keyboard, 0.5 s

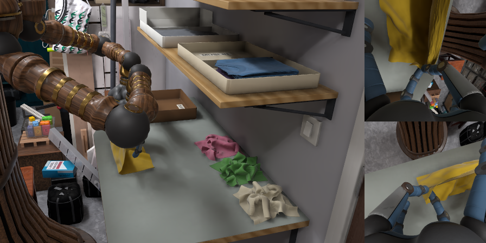R -218 620 1180, -27 96 3, 66 17 73, 0, tips 0 0 172, 146 0 157, -1 17 176, -85 0 179. L -271 634 1382, -23 96 -15, -31 -21 -93, 0, tips 0 -1 170, 140 0 160, 1 -19 177, -146 0 158. Camera 1552, 1 41 91, 100 -3 0

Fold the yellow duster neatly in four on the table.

R> d45 f21 w10 i1 l4 L> d34 f20 w7 i2 l4
